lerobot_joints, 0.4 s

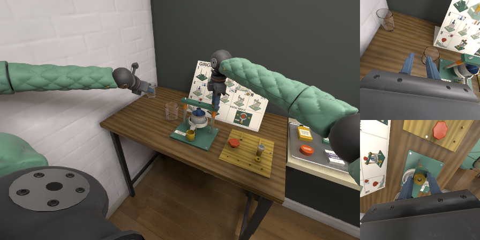R joints 88 -15 -83 58 -96 95 117, 780 400 198, 0 0 -100, -71 -71 0, 37. L joints 55 105 -66 119 -129 35 54, 641 731 221, 78 18 -60, 23 -97 0, 31. Torso joints 721. Base. Head 41 35. Camera 128 68 610, 62 53 -58, 65 -76 0
{"right_j1.pos": 87.9, "right_j2.pos": -14.5, "right_j3.pos": -82.5, "right_j4.pos": 58.3, "right_j5.pos": -96.4, "right_j6.pos": 95.3, "right_j7.pos": 117.5, "right_grip.pos": 33, "left_j1.pos": 55.4, "left_j2.pos": 105.3, "left_j3.pos": -65.7, "left_j4.pos": 118.5, "left_j5.pos": -128.6, "left_j6.pos": 35.0, "left_j7.pos": 53.5, "left_grip.pos": 29, "t1.pos": 721.5, "forward.pos": 0.0, "left.pos": 0.0, "turn_left.pos": 0.0, "pan.pos": 40.7, "tilt.pos": 35.0}

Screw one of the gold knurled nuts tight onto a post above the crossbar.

{"right_j1.pos": 87.8, "right_j2.pos": -14.3, "right_j3.pos": -82.4, "right_j4.pos": 58.8, "right_j5.pos": -96.7, "right_j6.pos": 95.3, "right_j7.pos": 126.6, "right_grip.pos": 19, "left_j1.pos": 55.4, "left_j2.pos": 105.3, "left_j3.pos": -65.7, "left_j4.pos": 118.6, "left_j5.pos": -128.7, "left_j6.pos": 35.0, "left_j7.pos": 53.6, "left_grip.pos": 29, "t1.pos": 721.5, "forward.pos": -0.1, "left.pos": 0.0, "turn_left.pos": 0.0, "pan.pos": 40.7, "tilt.pos": 35.0}
